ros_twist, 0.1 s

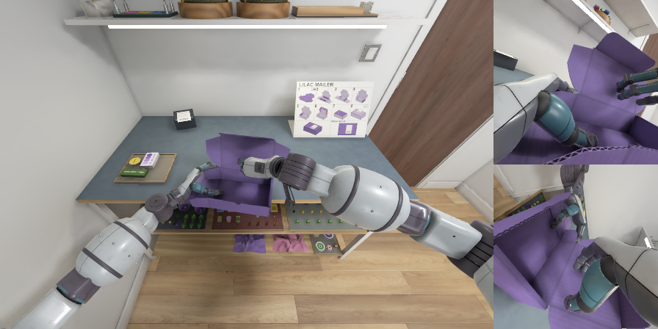R 691 -45 941, 76 -13 -64, 17 99 0, 64, tips 21 16 153, 30 100 155, 6 100 155. L 698 124 847, 23 -90 -38, -91 -6 -42, 91, tips 37 -4 154, 30 -116 155, 6 -115 155. Base. Head 0 45. Camera 195 0 1446, 71 0 -71, 0 -100 0

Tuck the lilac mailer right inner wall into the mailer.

right_twist: {linear: {x: -0.096, y: 0.017, z: -0.021}, angular: {x: 0.00, y: 0.08, z: 0.03}}
right_gripper: {position: 0.064}
right_thumb: {thumb_x: 0.000, thumb_y: 0.000, thumb_z: 0.000}
right_index: {index_x: 0.000, index_y: 0.000, index_z: 0.000}
right_middle: {middle_x: 0.000, middle_y: 0.000, middle_z: 0.000}
left_twist: {linear: {x: 0.000, y: 0.000, z: 0.000}, angular: {x: 0.00, y: 0.00, z: 0.00}}
left_gripper: {position: 0.094}
left_thumb: {thumb_x: 0.000, thumb_y: 0.000, thumb_z: 0.000}
left_index: {index_x: 0.000, index_y: 0.000, index_z: 0.000}
left_middle: {middle_x: 0.000, middle_y: 0.000, middle_z: 0.000}
cmd_vel: {linear: {x: 0.000, y: 0.000}, angular: {z: 0.00}}
head: {pan: 0.00, tilt: 0.00}
